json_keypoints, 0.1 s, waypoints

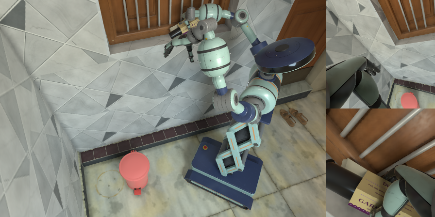R 669 -322 1338, -10 -33 -94, 72 -68 16, 59, tips 15 10 124, 21 84 125, 4 84 125, -13 86 122. L 454 325 1608, 0 0 -100, -100 0 0, 96, tips 15 12 123, 21 -106 124, 4 -106 125, -13 -107 122. Camera 150 1110 2301, 27 -55 -79, -89 -45 1
{"right": {"points": [681.1, -282.1, 1450.5, 640.6, -295.2, 1331.6, 697.2, -348.5, 1344.3], "thumb": [15.3, 10.1, 124.3], "index": [21.2, 83.6, 125.3], "middle": [4.2, 84.0, 125.1], "ring": [-12.8, 85.8, 121.7]}, "left": {"points": [454.0, 324.9, 1728.4, 395.9, 325.0, 1608.4, 511.9, 325.5, 1608.4], "thumb": [15.0, 12.0, 123.1], "index": [21.1, -105.6, 124.2], "middle": [4.0, -106.2, 125.3], "ring": [-12.6, -106.9, 121.5]}}

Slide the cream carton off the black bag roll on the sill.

{"right": {"points": [651.5, -311.7, 1444.5, 624.3, -321.2, 1323.7, 669.3, -365.4, 1334.0], "thumb": [15.1, 22.0, 123.3], "index": [21.0, 79.1, 125.2], "middle": [4.5, 78.2, 124.3], "ring": [-12.6, 86.0, 121.6]}, "left": {"points": [454.3, 325.5, 1727.9, 396.4, 325.5, 1607.9, 512.4, 326.0, 1608.0]}}
